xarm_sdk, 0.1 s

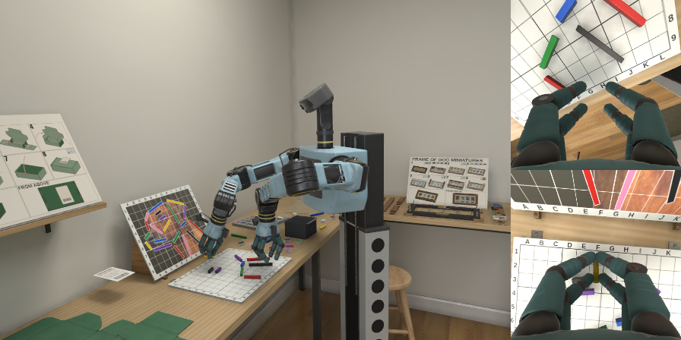R 526 -47 70, 30 -25 -92, -64 -77 0, 0, tips 19 -7 130, 19 7 130, -19 11 132, -19 -10 131. L 324 83 70, 0 0 -100, -96 -28 0, 25, tips 19 21 131, 19 -21 131, -19 -20 131, -19 20 131. Base. Camera 708 1339 585, -26 -95 -15, -96 27 -4
right.set_servo_cartesian([525.5, -47.0, 69.5, 180.0, -23.0, -39.7])
right.set_gripper_position(0)
right.move_thumb(18.8, -6.6, 130.1)
right.move_index(18.6, 6.7, 130.4)
right.move_middle(-18.6, 10.7, 131.5)
right.move_ring(-18.6, -10.3, 131.4)
left.set_servo_cartesian([324.4, 82.5, 69.8, 179.9, 0.3, -74.0])
left.set_gripper_position(192)
left.move_thumb(18.5, 20.8, 131.0)
left.move_index(18.6, -20.7, 131.1)
left.move_middle(-18.6, -20.3, 130.8)
left.move_ring(-18.6, 20.1, 130.9)
base.move(0.0, 0.0, 0.0)

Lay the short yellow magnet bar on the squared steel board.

right.set_servo_cartesian([525.2, -44.1, 69.2, 179.8, -23.2, -39.7])
right.move_thumb(18.8, -5.0, 129.4)
right.move_index(18.6, 3.4, 128.7)
right.move_middle(-18.6, 3.5, 128.6)
right.move_ring(-18.6, -2.6, 128.4)
left.set_servo_cartesian([324.6, 85.1, 69.4, 179.9, 0.1, -74.0])
left.set_gripper_position(195)
left.move_thumb(18.5, 21.4, 131.0)
left.move_index(18.6, -21.5, 131.1)
left.move_middle(-18.6, -21.2, 130.9)
left.move_ring(-18.6, 20.0, 130.7)
base.move(8.6, 20.4, 5.6)
